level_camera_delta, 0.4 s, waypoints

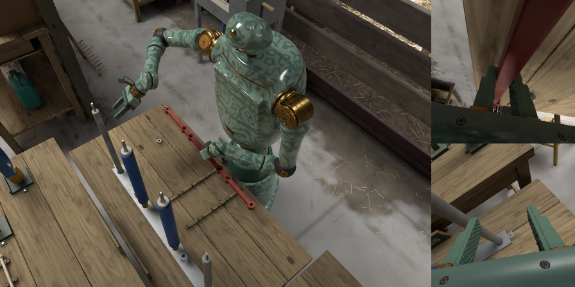R -436 1125 997, -74 58 -33, -31 14 94, 60. L -44 1361 939, -33 82 46, -81 0 -58, 18. Base. Camera 1443, 0 81 59, 100 -1 0

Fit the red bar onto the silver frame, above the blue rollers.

R504517645503519505500 L464375425502500502483 B500500500
